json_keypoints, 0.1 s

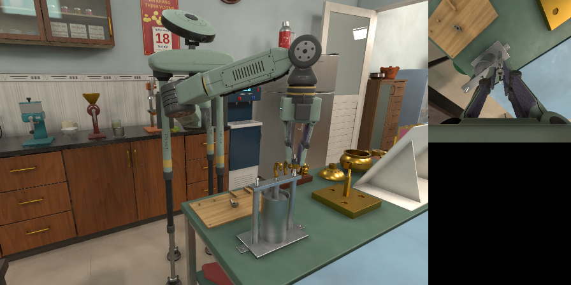R 762 176 210, 0 0 -100, 37 93 0, 14. Base. Camera 1262 -141 397, -94 20 -26, 21 98 -1
{"arm": {"points": [761.6, 176.1, 329.9, 755.1, 159.8, 209.9, 767.9, 191.6, 209.8]}, "base": [0.0, 0.0, 0.000]}

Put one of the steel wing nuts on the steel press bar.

{"arm": {"points": [761.8, 175.9, 325.9, 756.3, 162.7, 205.9, 766.7, 188.6, 205.8]}}
